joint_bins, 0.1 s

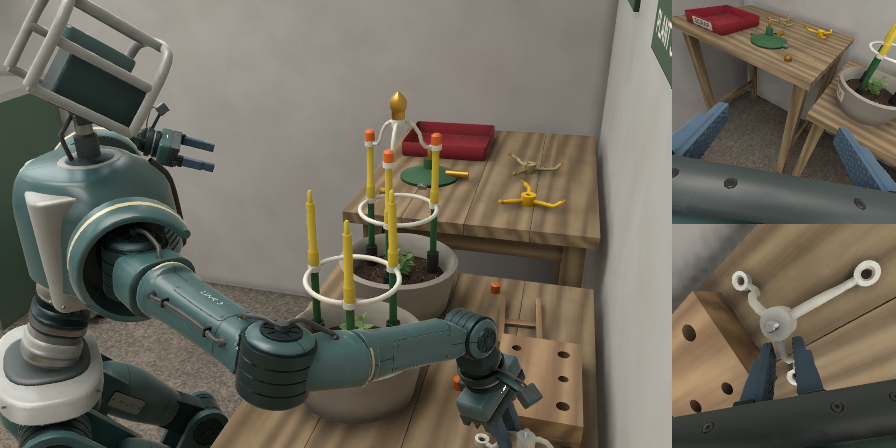R joints 82 74 -96 84 -101 58 81, 515 -511 53, 34 -10 -94, -87 -41 -27, 19. L joints -18 30 70 142 -93 83 -18, 320 401 265, 91 -23 -35, -28 -96 -9, 110. Torso joints 261. Base. Camera -28 -1110 776, 37 83 -42, 90 -43 -4

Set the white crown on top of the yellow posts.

128 128 128 128 128 128 128 44 128 128 128 128 128 128 128 255 128 128 128 128
